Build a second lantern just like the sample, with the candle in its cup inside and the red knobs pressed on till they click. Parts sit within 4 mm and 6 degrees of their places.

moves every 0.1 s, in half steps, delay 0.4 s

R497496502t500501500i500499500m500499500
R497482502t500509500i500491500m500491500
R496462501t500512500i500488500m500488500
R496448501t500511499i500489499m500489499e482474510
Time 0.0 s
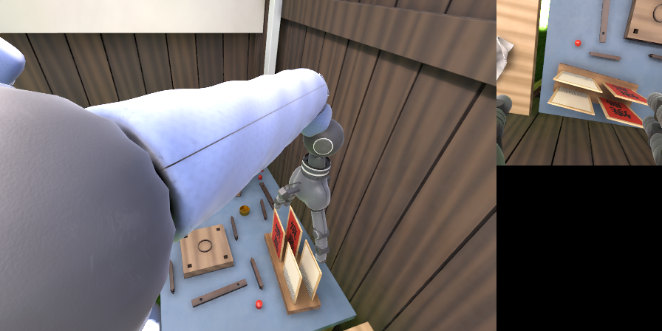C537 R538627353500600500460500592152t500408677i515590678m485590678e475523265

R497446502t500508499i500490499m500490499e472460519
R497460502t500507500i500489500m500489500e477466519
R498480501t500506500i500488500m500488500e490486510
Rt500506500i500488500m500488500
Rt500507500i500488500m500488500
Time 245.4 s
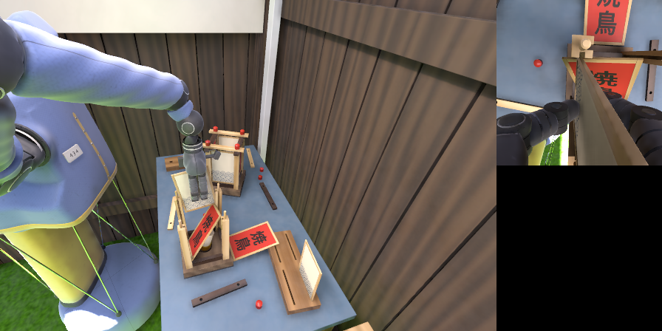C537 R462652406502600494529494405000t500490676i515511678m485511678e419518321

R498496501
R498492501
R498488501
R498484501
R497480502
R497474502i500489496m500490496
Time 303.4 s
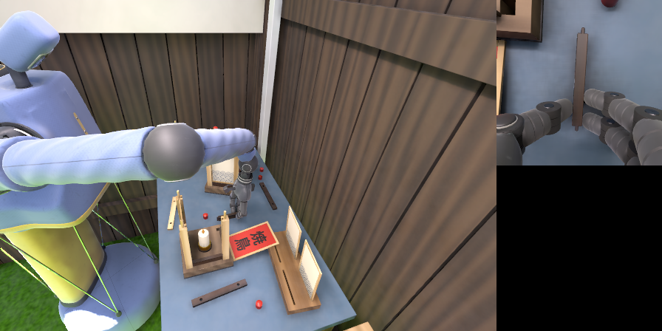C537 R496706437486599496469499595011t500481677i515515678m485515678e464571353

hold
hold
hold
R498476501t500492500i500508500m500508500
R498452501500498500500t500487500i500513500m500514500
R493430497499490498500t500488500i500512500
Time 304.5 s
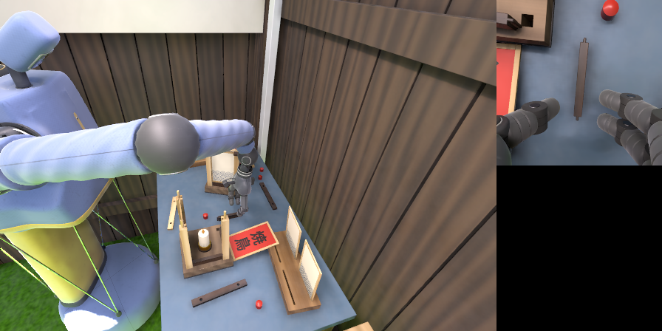C537 R496695436487599496464500593047t500464677i515534678m485534678e462566351

R484460480502462499500
R484462480499462498500
R485464481499464498500e478462493
R485464481500464500500
R484464480502462499500
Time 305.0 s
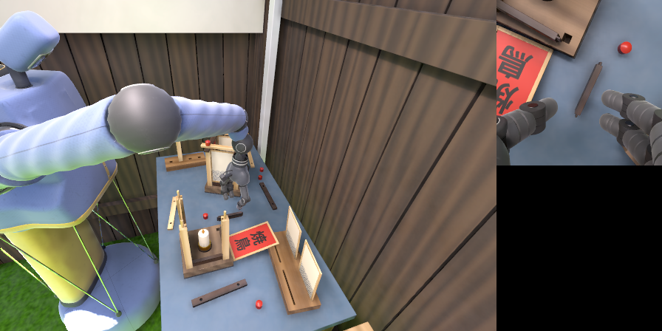C537 R492681430491599493435499576050t500463677i515535678m485536678e455551348

R484468480502462499500
R482468481500462500500
R485468481500462500500
R485470481502462499500e474472479
R484470480502462499500
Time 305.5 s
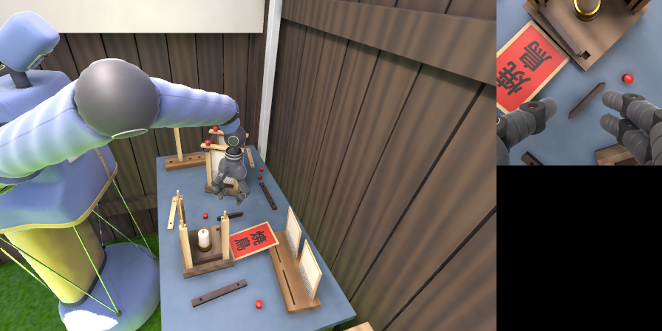C537 R488672424495600492412500548050t500463677i515535678m485536678e448541343

R482468481501462502500
R485470481501464502500
R484474480500464500500
R484474480502462499500
R484472480503462501500e472480473
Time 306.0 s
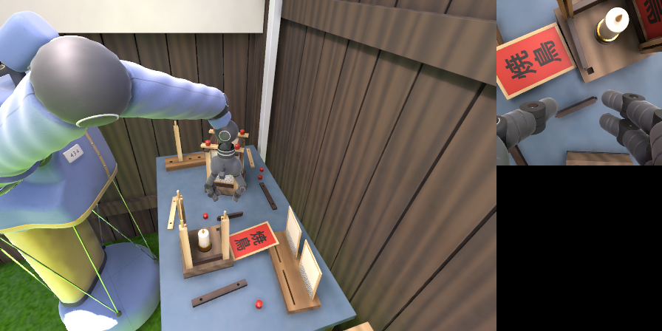C537 R484664418499600492401500513050t500463677i515535678m485536678e441533337

R485472479501462502500
R485472481500462500500
R485476481501462502500
R484476480501462502500
R484476480501464502500
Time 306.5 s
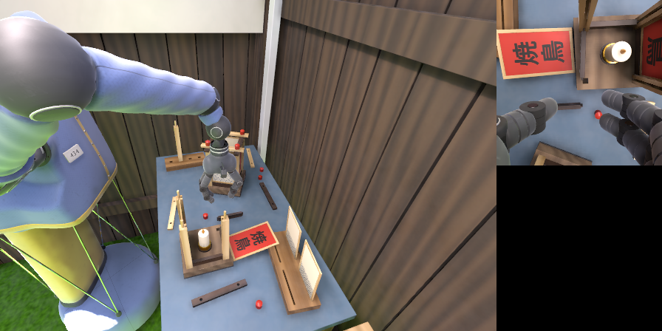C537 R481657412501600494403500477050t500463677i515535678m485536678e433527330

R484476480501464502500e470488475
R485478481501462502500e473492472
R485478481500462500500e486516459
R484478480501462502500e490524454
R485482479501462502500e484512463
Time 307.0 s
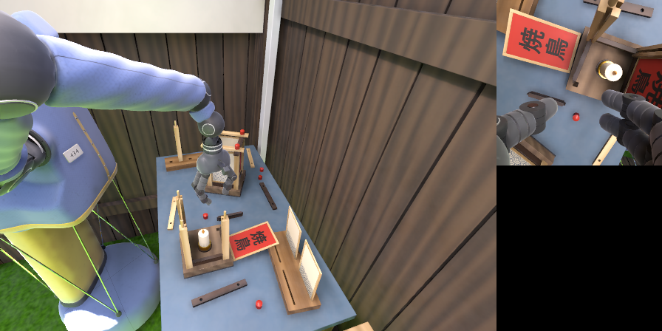C537 R477651406502600496417500444050t500463677i515535678m485536678e425523323

R485480481501462502500
R483482483499464503500
R485484481499464503500
R485486479498462501500
R484488480501462502500
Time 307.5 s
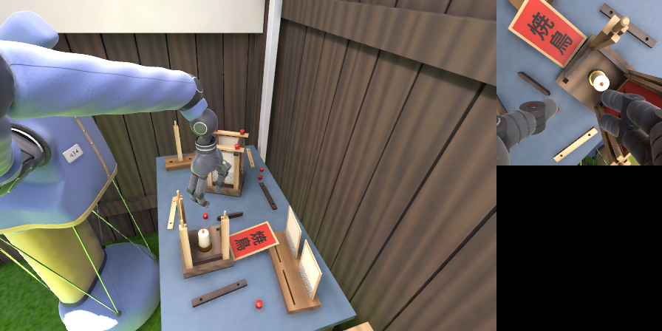C537 R473646400503600499443500418050t500463677i515535678m485536678e419524313

R484492480501462502500e478500479
R486502480499464503500
R488530486498472501500e508526480
R492564491498480501500e535564470
R494590495500488500500
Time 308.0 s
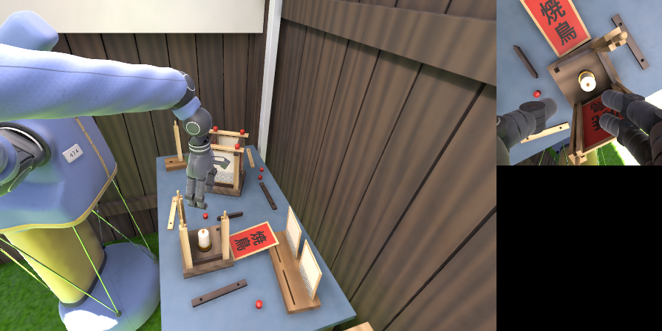C537 R469643394501600500475500403050t500463677i515535678m485536678e413523307

R499598498500496500500
R497582502
R495558503
R497528502
hold
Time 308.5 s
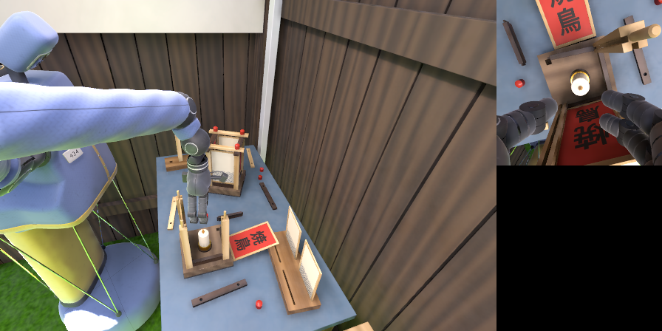C537 R467659391500600500496500400050t500463677i515535678m485536678e417532302

hold
hold
hold
hold
R494518502e511528488
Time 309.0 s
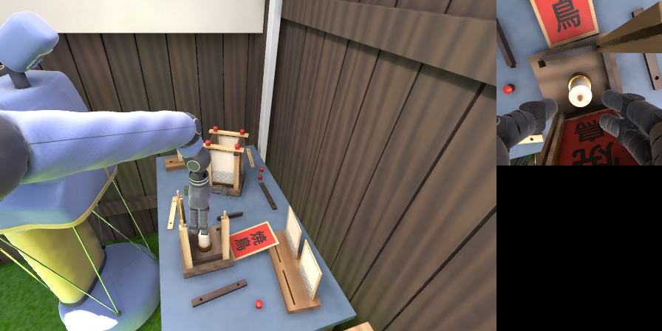C537 R467670391500600500496500400050t500463677i515535678m485536678e423540302

R491542501e523556481
R496562501
R498568501500502500500
R497554502
R497532502
R497512502
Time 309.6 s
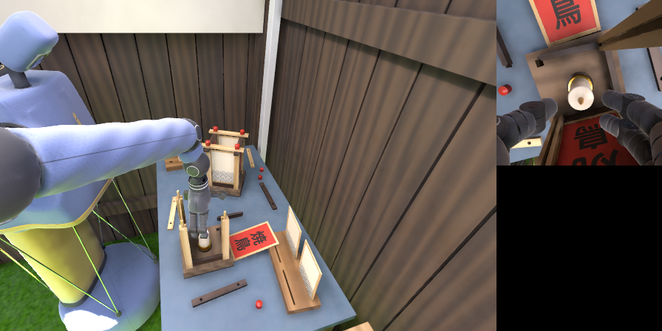C537 R467676391500600500496500400050t500463677i515535678m485536678e426545300

hold
hold
hold
hold
R499498503t500504500i500495500m500496500
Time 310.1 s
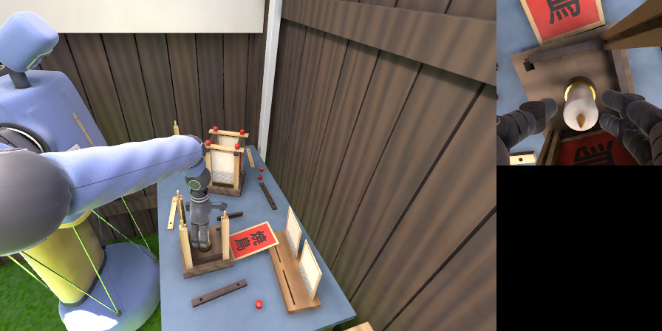C537 R467687391500600500495500400050t500463677i515535678m485536678e431554300

Rt500512500i500488500m500488500
R499496503t500512500i500487500m500488500
Rt500512500i500487500m500488500
Rt500508500i500489500m500492500
Rt500504498i500498498m500498498
Rt500508496i500496497m500495497
Rt500511495i500494496m500493497
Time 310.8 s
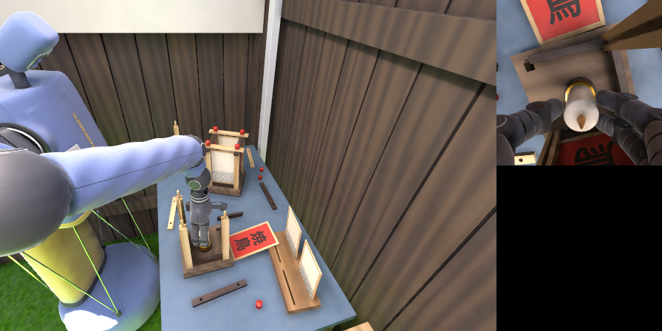C537 R467687391500600500495500400032t500472677i515526678m485527678e431554300

hold
Ri500492498m500492498
hold
hold
hold
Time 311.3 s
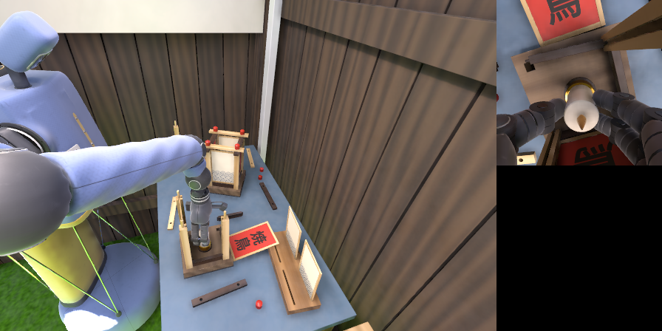C537 R467687391500600500495500400028t500474676i515525678m485526678e431554300

hold
hold
R497482502
R497468502
R498460504
R499452503e482476495
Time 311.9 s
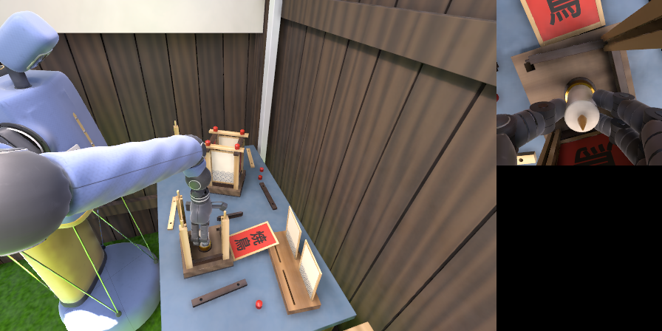C537 R467687391500600500495500400028t500474676i515524678m485526678e431554300

R498428501e472462495
R497408502e464456491
R498394504e461452493
R497392509e463452499
R487404531e475452517
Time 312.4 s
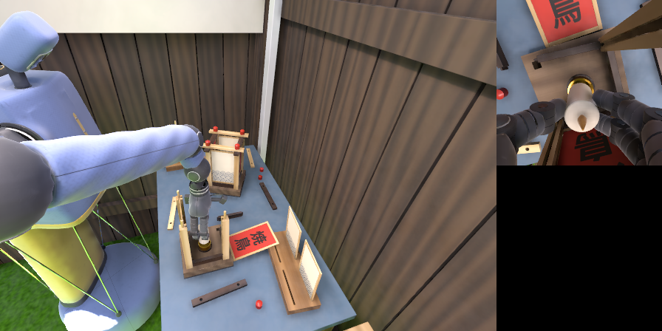C537 R467677391500600500495500400028t500474676i515524678m485526678e428549300

R477418558e492452535
R470436579e508456550
R465456593e520464557
R459476599e529476563
R458494600e536484565
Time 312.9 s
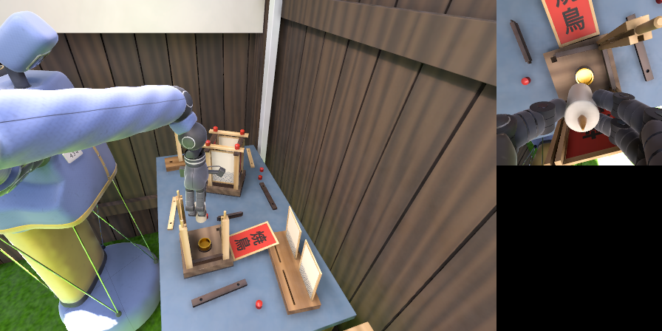C537 R465651395501600500495500400028t500474676i515524678m485526678e418535300

R460514596e544496567
R462532592e551506569
R465554586e557520568
R469570575e560534565
R475584562e563546556
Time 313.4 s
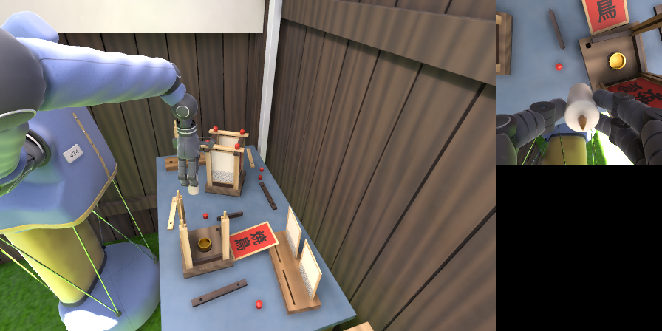C537 R455643420501600499495499400028t500474676i515524678m485526678e424525318

R478592549e561554550
R484598536e560562544
R487602526e555568537
R491604518e552572532
R494600512e547572526
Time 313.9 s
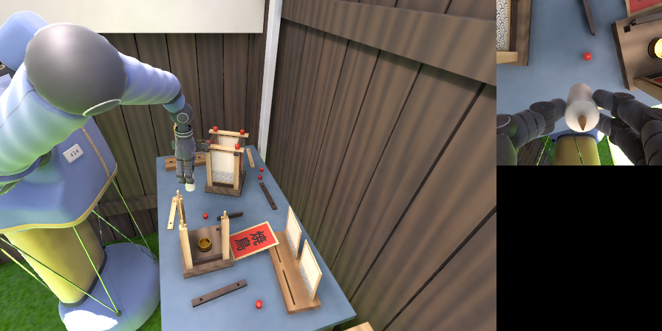C537 R447661440500600499495499400028t500475676i515524678m485526678e439530340

R496580505e536562514
R497558502e525548507
R497536499e514530503
R497520499
hold
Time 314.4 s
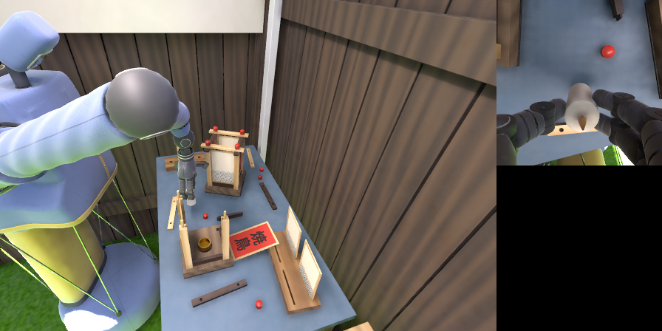C537 R445688445500600499495499400028t500475676i515524678m485526678e454546352

hold
R499498503
hold
hold
hold
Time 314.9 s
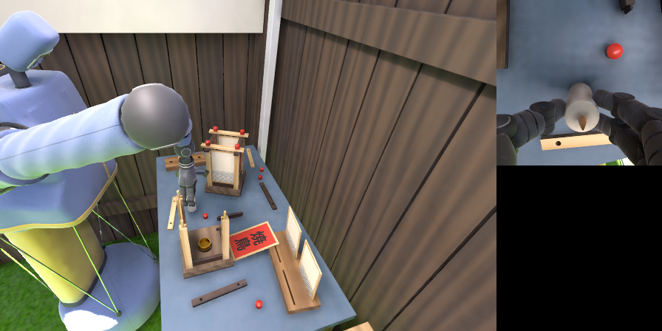C537 R445696445500600500495500400028t500475676i515524678m485526678e458553354

Rt500505499i500496499m500496499
Rt500501500i500499500m500499500
Rt500498500i500502500m500502500
Rt500497500i500503500m500503500
Rt500497500i500504500m500504500
Rt500494500i500507500m500506500
Ri500505500m500504500
hold
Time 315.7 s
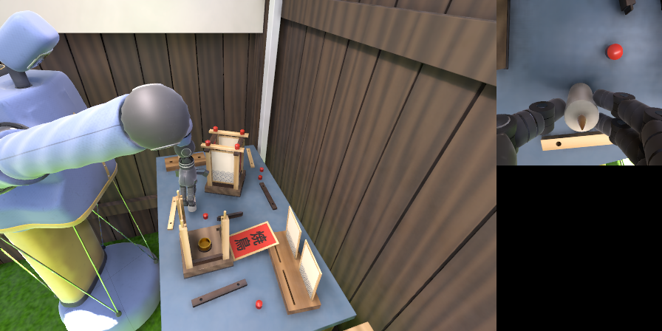C537 R445696445500600500495500400030t500473677i515525679m485527678e458553354

hold
hold
hold
hold
R497478502
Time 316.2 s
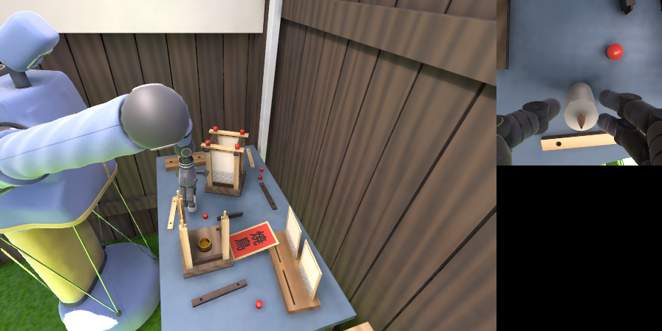C537 R445696445500600500495500400044t500466677i515532679m485533678e458553354

R497456502
R498430501
R500412500e465444474
R511416488499512498500e462446466
R522432475499524498500e466462458
R530454467499532498500
R534472462497536499500
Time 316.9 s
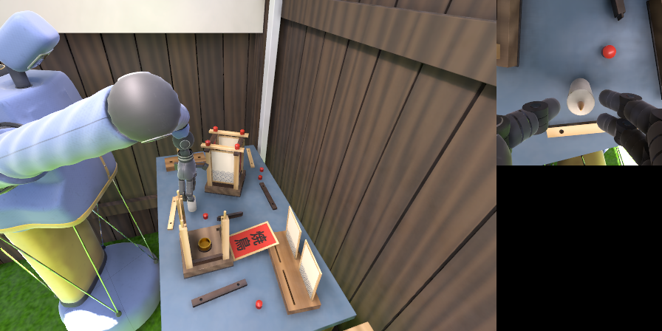C537 R445685445500600500495500400044t500466677i515532679m485533678e454548352

R534484462496536498500
R534486464498536497500
R533490463498536497500
R531492461495534496500e490500475
R533496463495534496500e490500482
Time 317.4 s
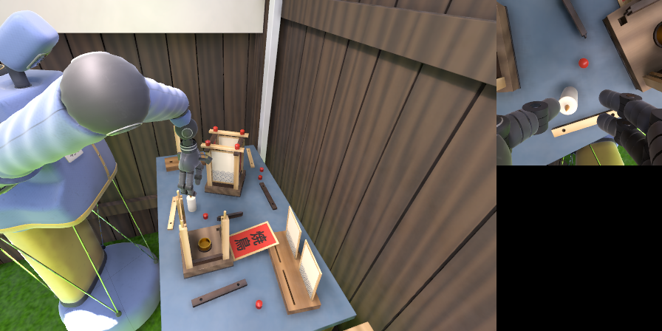C537 R452671437502600499469499405044t500466677i515532679m485533678e446538341

R534498464496536498500e492506479
R534500462496536498500
R534502462496534498500
R533504463496534498500
R533506463495536496500
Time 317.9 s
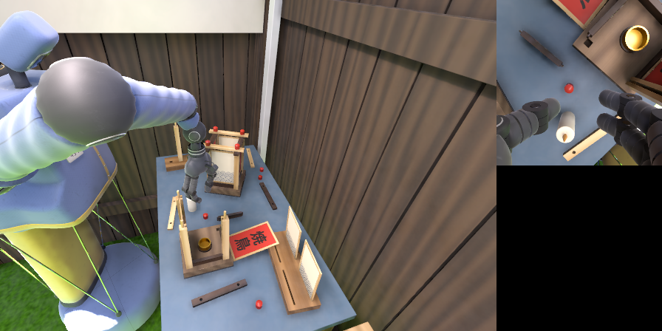C537 R462670426503600495439498421044t500466677i515532679m485533678e443538333

R533508463495536496500
R533512463494534499500e504514488
R534518462494534499500e505516489
R533526463496534498500e509524489
R529544468496532498500e518538490
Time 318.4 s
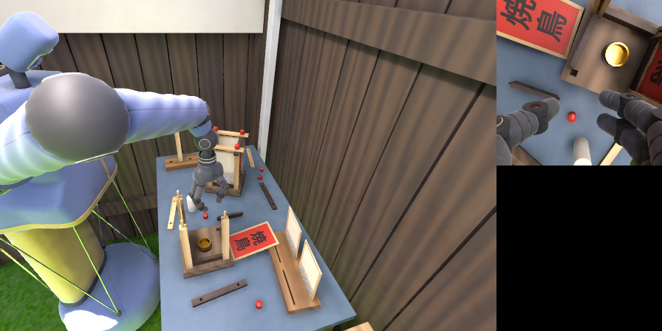C537 R472672415502600491416497445044t500466677i515532679m485533678e442542328

R523560474496524498500e524546496
R512560486497512499500e522544500
R502546496499504498500e516532501
R497524502
R495504503
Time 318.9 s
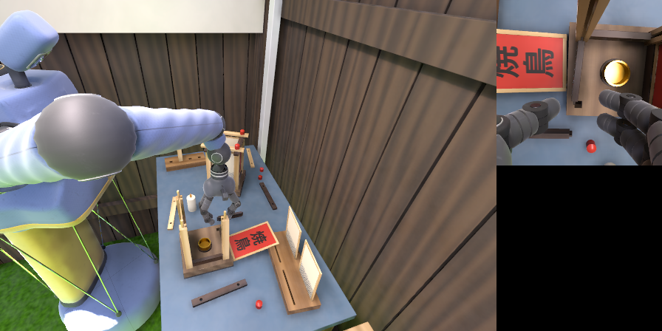C537 R481681405499599488404496474044t500466677i515532679m485533678e444547325

hold
hold
R498506501t500504500i500495500m500495500
R498514501t500505500i500494500m500494500
R498518501t500505500i500494500
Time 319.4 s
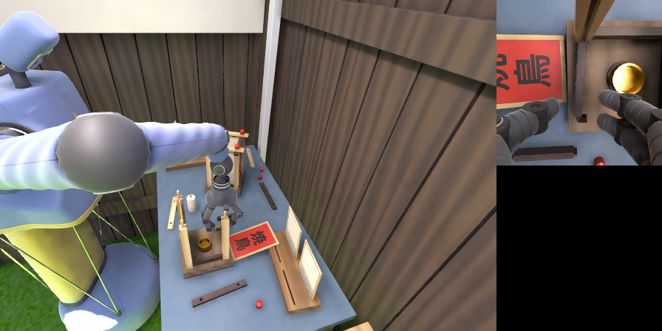C537 R482689403499599487403496477044t500466677i515532679m485533678e448554325

R498516501t500502500i500499500m500499500
R498516501t500504499i500497499m500497499
R498516501t500503500m500497500
R498516501t500503499i500497499m500497499
R497516502t500506499i500494499m500495499
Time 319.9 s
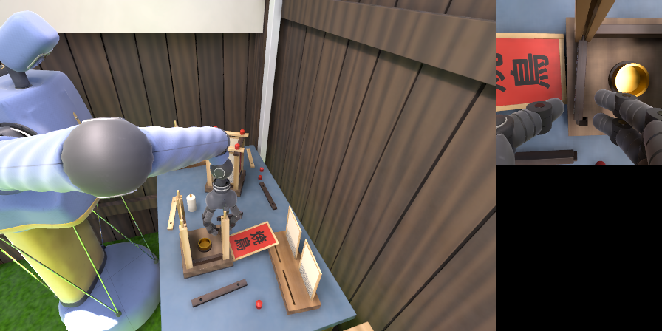C537 R482693403499599487403496477033t500471677i515527679m485527678e448556325

Rt500500501i500500501m500499500
Rt500499501i500501501
Rm500502501
R498498501i500501500
hold
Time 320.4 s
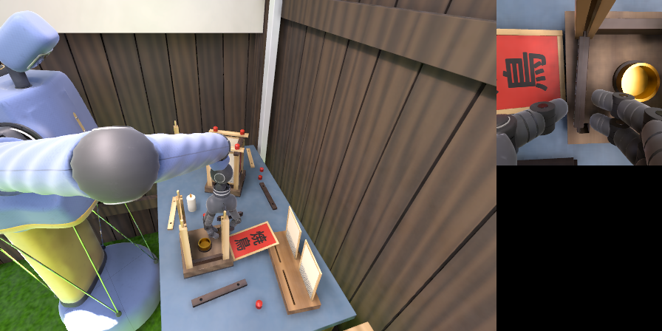C537 R482698403499599487403496477024t500476676i515522677m485523677e450559326

hold
Rt500505500i500495500m500495500
hold
Rt500505500i500495500m500495500
Rt500505500i500494500m500495500
Rt500505500i500495500m500495500
Rt500505500i500494500m500495500
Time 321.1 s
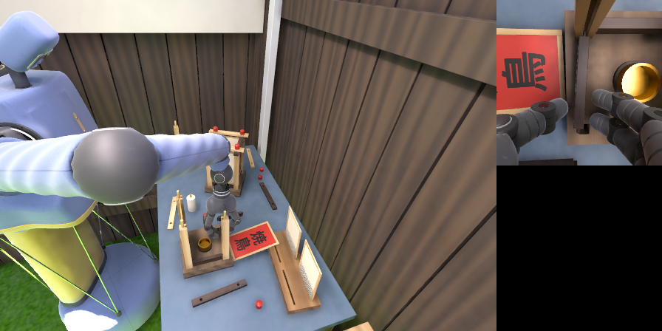C537 R482698403499599487403496477023t500477677i515522678m485523678e450560326

Rt500505500i500494500m500495500
Rt500501500i500499500m500494500
Rt500504498i500497498m500497498
Rt500508496i500494497m500495497
Rt500511495i500491496m500494497
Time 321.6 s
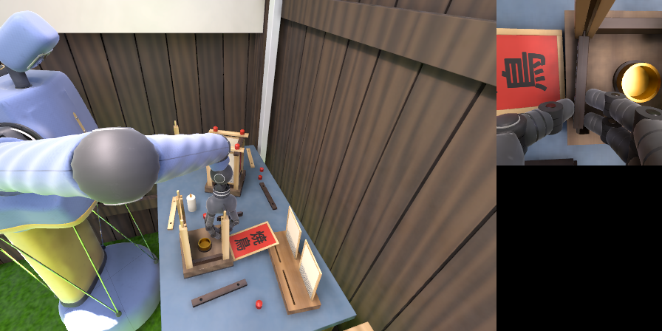C537 R482698403499599487403496477009t500484677i515515679m485515679e450560326

Ri500492497
hold
Rm500493497
hold
hold
R495496511
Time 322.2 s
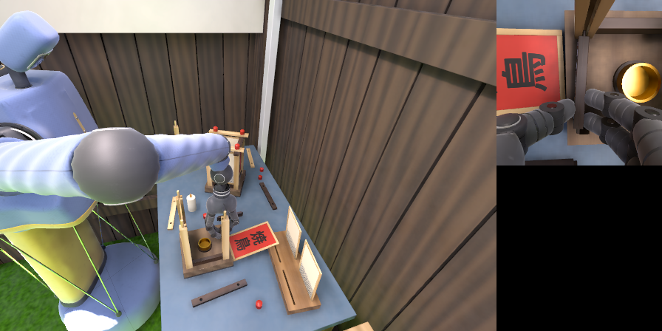C537 R482698403499599487403496477007t500485676i515514678m485514678e450560326

R496494522
R506490533
R517484539e513494532
R528464547501498502500e509482538
R534446556e508474546
R542458571500498500500e517484563
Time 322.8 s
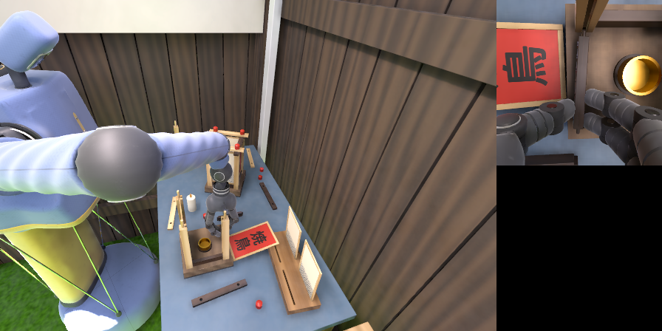C537 R482697406499599487403496477007t500485676i515514678m485514678e451560327

R553482583499496498500e528502583
R557500589499496498500e533514589
R557512589500496500500e533522589
R555520586502494499500e531528590
R553528583
